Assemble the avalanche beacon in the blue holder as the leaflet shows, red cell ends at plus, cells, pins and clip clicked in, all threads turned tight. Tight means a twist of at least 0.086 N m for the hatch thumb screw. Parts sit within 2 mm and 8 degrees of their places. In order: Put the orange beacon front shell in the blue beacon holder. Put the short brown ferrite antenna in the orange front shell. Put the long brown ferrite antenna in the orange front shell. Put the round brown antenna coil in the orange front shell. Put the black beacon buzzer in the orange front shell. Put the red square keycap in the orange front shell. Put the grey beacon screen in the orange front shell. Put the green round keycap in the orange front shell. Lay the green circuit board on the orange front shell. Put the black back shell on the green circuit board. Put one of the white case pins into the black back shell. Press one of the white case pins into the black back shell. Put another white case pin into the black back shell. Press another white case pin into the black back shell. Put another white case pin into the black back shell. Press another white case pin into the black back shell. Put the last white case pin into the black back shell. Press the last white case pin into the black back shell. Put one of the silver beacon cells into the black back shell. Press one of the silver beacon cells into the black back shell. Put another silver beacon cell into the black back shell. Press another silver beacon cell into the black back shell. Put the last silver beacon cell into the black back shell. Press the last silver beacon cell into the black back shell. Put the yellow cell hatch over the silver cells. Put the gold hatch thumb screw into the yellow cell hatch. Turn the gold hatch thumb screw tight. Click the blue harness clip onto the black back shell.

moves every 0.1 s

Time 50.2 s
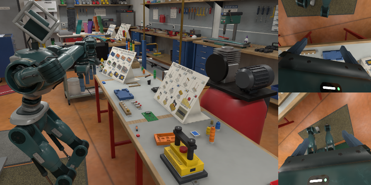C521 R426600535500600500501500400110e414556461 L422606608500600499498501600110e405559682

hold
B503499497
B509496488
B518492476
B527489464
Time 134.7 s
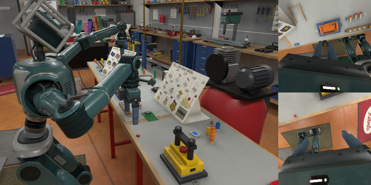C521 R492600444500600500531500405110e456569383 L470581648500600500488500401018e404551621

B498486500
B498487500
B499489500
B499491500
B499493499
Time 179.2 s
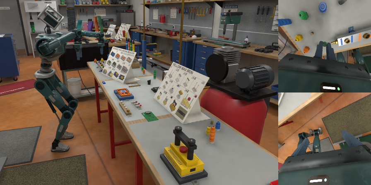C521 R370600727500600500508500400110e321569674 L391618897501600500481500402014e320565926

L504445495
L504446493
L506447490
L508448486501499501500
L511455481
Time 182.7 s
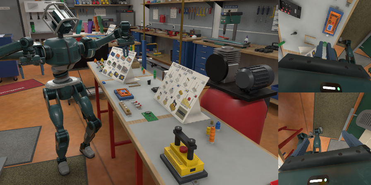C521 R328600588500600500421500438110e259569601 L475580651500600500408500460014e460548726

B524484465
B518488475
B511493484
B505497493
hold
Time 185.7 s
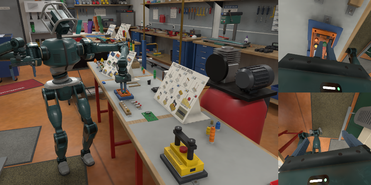C521 R320600581500600500417500444110e251569598 L470643631500600500406500466014e468573705

hold
hold
hold
hold
L500500501
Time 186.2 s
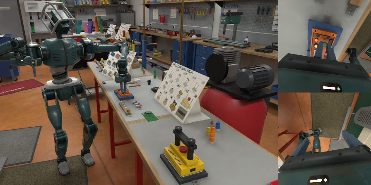C521 R320600581500600500417500444110e251569598 L470643632500600500406500466014e468573705

hold
hold
hold
hold
hold
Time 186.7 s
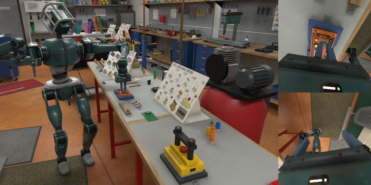C521 R320600581500600500417500444110e251569598 L470643632500600500406500466014e468573705

hold
L501504500499500500500
L501508501
L501509501
L500507500
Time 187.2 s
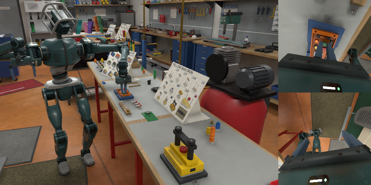C521 R320600581500600500417500444110e251569598 L471646632500600499406500466014e468574706

L500504500
L500503500
hold
hold
hold
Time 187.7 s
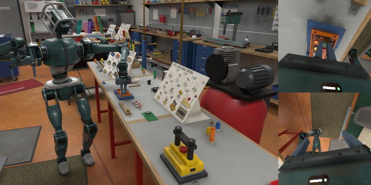C521 R320600581500600500417500444110e251569598 L471647632500600499406500466014e468574705

L500499500499500500510
L500499500499500500505
L500500500
hold
hold
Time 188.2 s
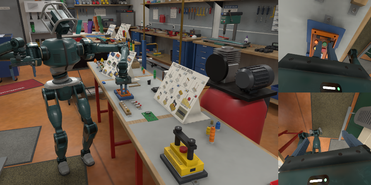C521 R320600581500600500417500444110e251569598 L471647632500600498406499466019e468574706

hold
L500495500
L501488500
L505481501501501500500
L509479503501501500526
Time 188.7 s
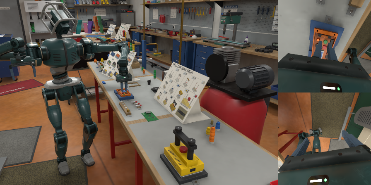C521 R320600581500600500417500444110e251569598 L472641632500600499406500466019e468573707

L512485504501501500500
L511494504
L506498502
hold
L500500500
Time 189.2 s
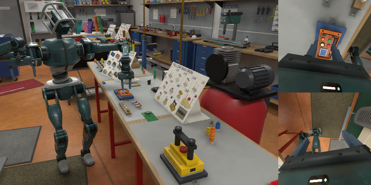C521 R320600581500600500417500444110e251569598 L476638634500600500406500467045e468571708

hold
hold
hold
B502500500
B510499500
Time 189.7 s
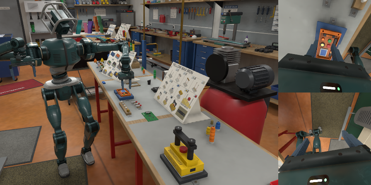C521 R321600580500600500417500444110e251569598 L476638633500600500406500467045e468571708

B521497500
B532496501
B542495501
B550494500
B557492500
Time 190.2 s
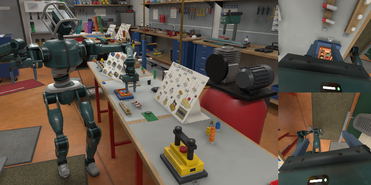C521 R331599561500600500417500444110e259569581 L486638614500600499406500467045e477571691

B561492501
B564492501
B565492501
B563492501
B560492500
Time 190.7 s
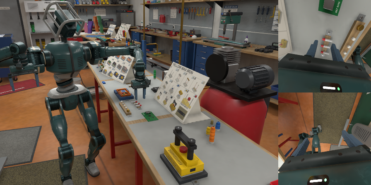C521 R348600529500600500418500443110e276569549 L503638582500600500406500467045e493571660

B554493500
B547494500
B539495501
L500499501 B530496501
B520497500
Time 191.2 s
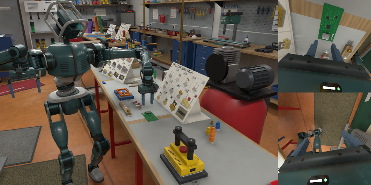C521 R358600508500600500418500443110e288569526 L513638562500600500406500467045e504571638

B509499500
hold
hold
hold
hold
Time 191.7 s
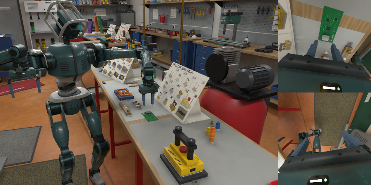C521 R359600508500600500418500443110e289569525 L514638562500600500406500466045e505571636

hold
hold
L499504497
L499510494
L499517495
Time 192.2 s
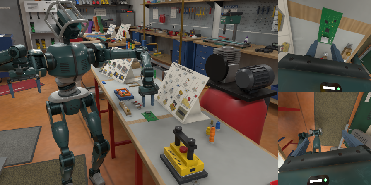C521 R359600508500600500418500443110e289569524 L513641560500600500406500466045e505572634

L500520499
L500515500
L500508500
L500503500
hold
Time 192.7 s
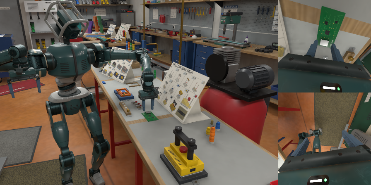C521 R359600508500600500418500443110e289569524 L513647560500600500406500466045e505575633

hold
hold
hold
L500503500
L500506501
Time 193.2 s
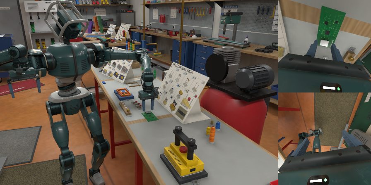C521 R359600508500600500418500443110e289569524 L513647560500600500406500466045e505575633

L500510501
L500512501
L500510500
L500507499
hold
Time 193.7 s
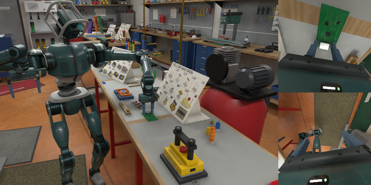C521 R359600508500600500418500443110e289569524 L513652560500600500406500466045e505578633

L500501500
L500500500500500500460
L500500500500500500460
L500500500500500500460
L500500500500500500466
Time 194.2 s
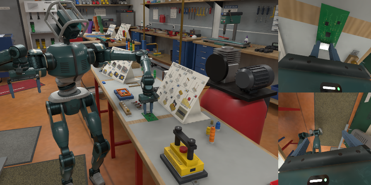C521 R359600508500600500418500443110e289569524 L514653560500600500406500466029e505578632

hold
hold
hold
hold
L500493500
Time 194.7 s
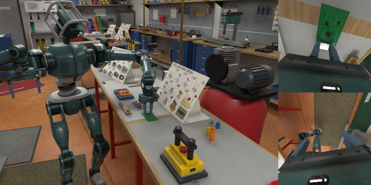C521 R359600508500600500418500443110e289569524 L514652560500600500406500466029e505578632

L499484502500501500500
L492475511500502500500
L484470521500504500500
L476474532500506500500
L469483540501508501500
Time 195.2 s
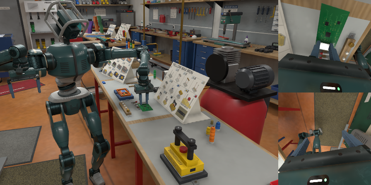C521 R359600508500600500418500443110e289569524 L505639571501600499404500474029e507572644

L466490545501509501500e501496544
L465494546500509501500e498497542
L467498544500508501500
L470500539501507501500
L479500527501505500500
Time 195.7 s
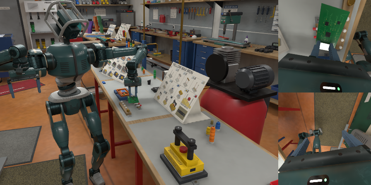C521 R359600508500600500418500443110e289569524 L488637594500600500401500489029e506572666

L487500517501504500500
L494500508
hold
hold
hold
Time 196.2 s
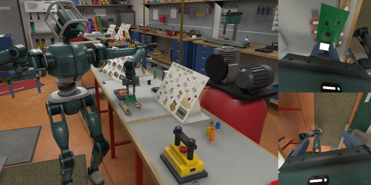C521 R359600508500600500418500443110e289569524 L486637597500600500400500491029e505573669

B496500505
B485500518
B470499535
L499499502499500500500 B458497550
B452496558
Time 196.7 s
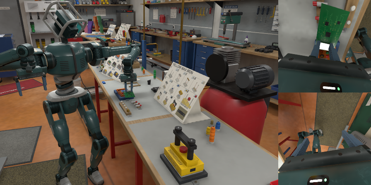C521 R364600518500600500425500434110e292569526 L480638622500600500402500479029e493573691

B452496558
B458497551
B469498538
B485499520
hold
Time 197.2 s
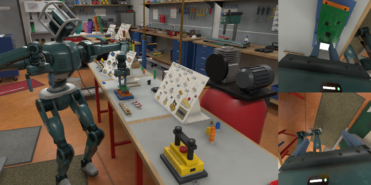C521 R369599531500600500436500423110e297569528 L468637650500600500406500465029e468573725

hold
hold
hold
hold
hold
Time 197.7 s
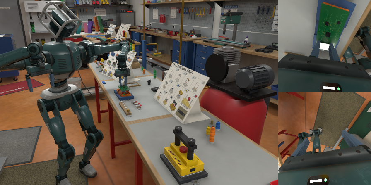C521 R369600530500600500435500424110e297569528 L469637649500600500406500466029e469573724

hold
hold
L501502502
L502505504
L502509503
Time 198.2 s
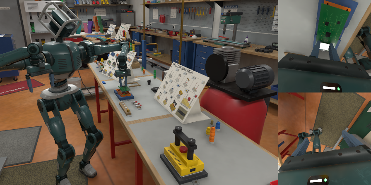C521 R369600530500600500435500424110e297569528 L470639650500600500406500466029e468573725

L501511502
L500509500
L500506500
L500503500
L500501500
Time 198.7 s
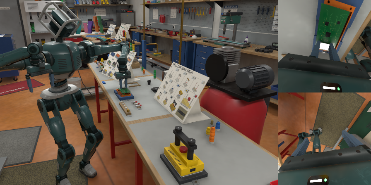C521 R369600530500600500435500424110e297569528 L470643650500600500406500466029e468575725

hold
hold
hold
hold
hold
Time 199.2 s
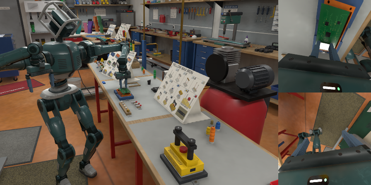C521 R369600530500600500435500424110e297569528 L470643650500600500406500466029e468575725

hold
hold
L500500499
hold
hold
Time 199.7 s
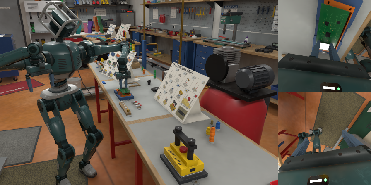C521 R369600530500600500435500424110e297569528 L470643650500600500406500466029e468575724

hold
hold
hold
hold
L497501498
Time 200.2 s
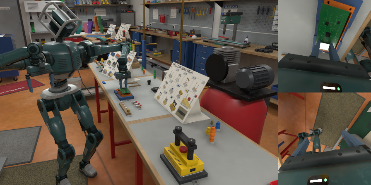C521 R369600530500600500435500424110e297569528 L470643650500600500406500465029e468575724

L494502497501500501500
L495503498
L498503499
L500504500
L500506500
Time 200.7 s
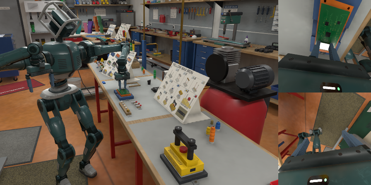C521 R369600530500600500435500424110e297569528 L468645649499600501406499466029e469575723

L500506500
L500504500
hold
hold
L500500500501501500510
